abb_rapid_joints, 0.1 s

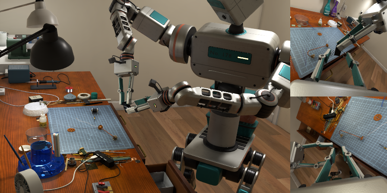R joints -17 121 23 123 -93 43 45, 581 -328 152, 44 28 -86, -3 -95 -32, 25. L joints 83 -5 -71 61 -89 61 -52, 585 -277 139, -15 -87 -48, -97 4 25, 61. Torso joints 189. Camera 1902 394 745, -85 -40 -35, -45 89 8
T_ROB_R: MoveAbsJ [-17.5,121.3,22.7,122.9,-92.6,42.9,44.6], vmax, fine, tool0;
T_ROB_R: g_MoveTo 25.2;
T_ROB_L: MoveAbsJ [83.4,-4.8,-71.1,61.2,-88.6,61.2,-52.3], vmax, fine, tool0;
T_ROB_L: g_MoveTo 60.6;
Set_torso [189.1];

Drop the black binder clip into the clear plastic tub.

T_ROB_R: MoveAbsJ [-17.4,121.3,22.6,123.0,-92.5,43.0,44.3], vmax, fine, tool0;
T_ROB_R: g_MoveTo 0.0;
T_ROB_L: MoveAbsJ [83.4,-4.6,-71.1,61.5,-88.8,60.9,-51.8], vmax, fine, tool0;
